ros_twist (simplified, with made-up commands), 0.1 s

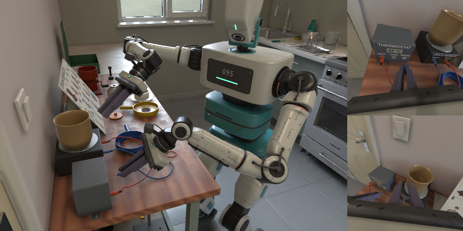R 569 -207 215, 82 -5 -58, -6 -100 0, 22. L 594 -67 51, 56 -50 -66, -37 -86 34, 9. Base. Camera 911 507 616, -61 -64 -48, -73 68 1

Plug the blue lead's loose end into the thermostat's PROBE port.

right_twist: {linear: {x: 0.000, y: 0.000, z: 0.000}, angular: {x: 0.00, y: 0.00, z: 0.00}}
right_gripper: {position: 0.022}
left_twist: {linear: {x: 0.025, y: -0.015, z: 0.000}, angular: {x: 0.00, y: 0.00, z: 0.00}}
left_gripper: {position: 0.000}
cmd_vel: {linear: {x: 0.000, y: 0.000}, angular: {z: 0.00}}
